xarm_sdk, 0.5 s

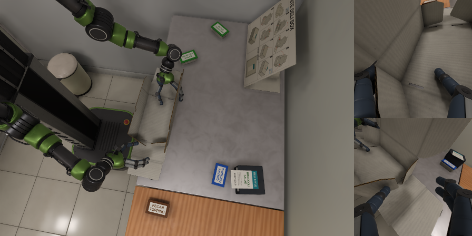R 466 -215 86, 77 44 -46, 61 -70 37, 94, tips 0 -57 145, 12 55 147, -12 55 147. L 558 79 34, 35 -77 -53, -93 -20 -32, 90, tips 0 54 145, 12 -53 146, -12 -53 147. Base. Camera 675 -381 1084, -6 33 -94, 99 14 -2
right.set_servo_cartesian([465.9, -215.1, 85.7, 141.5, -53.7, 74.0])
right.set_gripper_position(636)
right.move_thumb(0.0, -56.7, 145.5)
right.move_index(11.5, 55.0, 146.9)
right.move_middle(-11.5, 54.6, 146.6)
left.set_servo_cartesian([557.8, 79.4, 33.9, -149.2, -51.9, -103.1])
left.set_gripper_position(604)
left.move_thumb(0.0, 54.1, 145.4)
left.move_index(11.5, -52.6, 146.5)
left.move_middle(-11.5, -52.7, 146.5)
base.move(0.0, 0.0, 0.0)

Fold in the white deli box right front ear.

right.set_servo_cartesian([444.3, -134.5, 90.6, 140.9, -54.0, 74.5])
right.set_gripper_position(664)
right.move_thumb(0.0, -60.3, 145.5)
right.move_index(11.5, 59.0, 146.9)
right.move_middle(-11.5, 59.6, 146.6)
left.set_servo_cartesian([549.6, 79.8, 17.8, -146.8, -49.4, -105.4])
left.set_gripper_position(754)
left.move_thumb(0.0, 76.4, 140.3)
left.move_index(11.5, -51.6, 146.4)
left.move_middle(-11.5, -53.4, 146.4)
